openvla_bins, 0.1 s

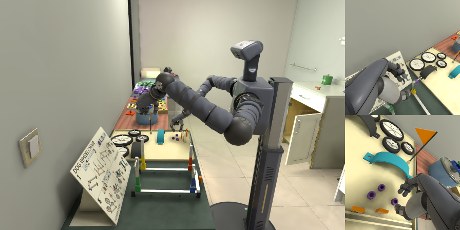R 33 111 1646, -1 94 35, -98 -8 19, 26, tips 15 26 124, 24 67 125, 6 68 126, -10 40 66, -21 39 60. L -100 -16 1011, 12 65 75, 97 10 -24, 28, tips 15 -25 125, 24 -69 126, 6 -68 125, -10 -40 66, -21 -39 59. Base. Camera 1523, 1 -94 -35

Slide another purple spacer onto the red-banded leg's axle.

128 133 130 128 128 128 69 128 128 128 128 128 128 128 128 128 128 128 128 128 128 128 128 128 128 128 128 128 75 128 128 128 128 128 128 128 128 128 128 128 128 128 128 128 128 128 128
